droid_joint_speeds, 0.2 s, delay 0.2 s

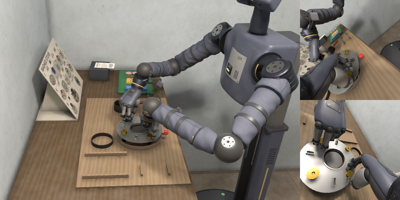R joints 36 34 -43 108 44 -72 9, 527 -108 927, 0 0 -100, 78 63 0, 19, tips 6 30 123, 25 60 124, 7 67 126, -10 42 57, -22 41 52. L joints 55 31 -65 95 89 -72 -50, 465 37 928, 0 0 -100, 22 98 0, 14, tips 19 -34 123, 23 -60 124, 5 -66 125, -10 -43 56, -22 -42 51. Torso joints 755. Base. Camera 798 1145 1732, -24 -84 -48, -97 24 5

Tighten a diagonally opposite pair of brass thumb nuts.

[0.00, 0.00, 0.00, 0.00, 0.00, 0.00, 0.00, 0.97, -0.001, 0.005, -0.001, 0.000, 0.000, 0.000, 0.004, -0.006, -0.001, 0.000, 0.000, 0.000, 0.000, 0.000, 0.000, 0.00, 0.00, 0.00, 0.00, 0.00, 0.00, 0.00, 0.85, 0.000, 0.000, 0.000, 0.000, 0.000, 0.000, 0.000, 0.000, 0.000, 0.000, 0.000, 0.000, 0.000, 0.000, 0.000, 0.000, 0.000, 0.000, 0.00]
